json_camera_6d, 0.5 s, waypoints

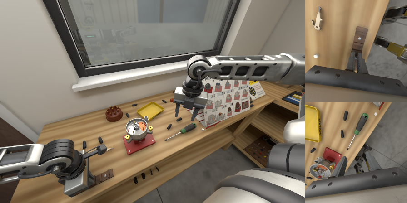R 138 61 438, 0 79 61, 94 22 -28, 56. L -238 299 388, 0 79 62, 44 56 -71, 8. Base. Head -27 38. Camera 505, 0 -79 -61
{"right": {"position": [0.138, 0.061, 0.438], "rotation": [0.352, -0.576, 0.738, 0.936, 0.215, -0.279], "gripper": 0.056}, "left": {"position": [-0.238, 0.299, 0.388], "rotation": [0.899, -0.271, 0.344, 0.438, 0.555, -0.707], "gripper": 0.008}, "base": [0.000, 0.000, 0.000], "head": [-0.465, 0.662]}

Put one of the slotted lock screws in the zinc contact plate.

{"right": {"position": [0.138, 0.061, 0.438], "rotation": [0.355, -0.576, 0.736, 0.935, 0.214, -0.284], "gripper": 0.056}, "left": {"position": [-0.227, 0.259, 0.377], "rotation": [0.899, -0.268, 0.346, 0.438, 0.551, -0.711], "gripper": 0.000}, "base": [0.000, 0.000, 0.000], "head": [-0.464, 0.662]}
